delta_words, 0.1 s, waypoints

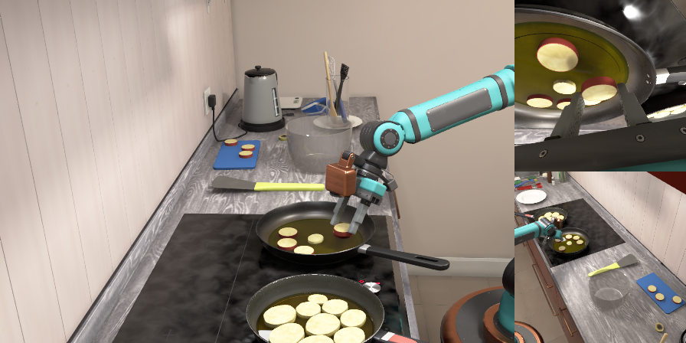R 170 656 1295, -44 83 -34, 62 1 -78, 46. Camera 717, -2 37 93, 100 5 0

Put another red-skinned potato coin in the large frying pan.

R right 1 down 15 near 3 tipaway 0 close 1
